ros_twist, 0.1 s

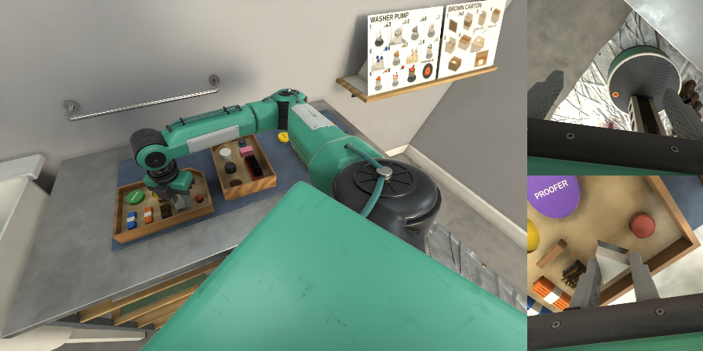R 486 -152 65, 0 0 -100, -85 -53 0, 32. L 447 306 345, 0 0 -100, 0 -100 0, 110. Base. Head -50 50. Camera 91 -69 565, 42 -48 -77, -76 -64 -1

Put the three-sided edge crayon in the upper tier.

right_twist: {linear: {x: 0.004, y: 0.004, z: -0.017}, angular: {x: 0.00, y: 0.00, z: 0.00}}
right_gripper: {position: 0.020}
left_twist: {linear: {x: 0.000, y: 0.000, z: 0.000}, angular: {x: 0.00, y: 0.00, z: 0.00}}
left_gripper: {position: 0.110}
cmd_vel: {linear: {x: 0.000, y: 0.000}, angular: {z: 0.00}}
head: {pan: 0.00, tilt: 0.00}
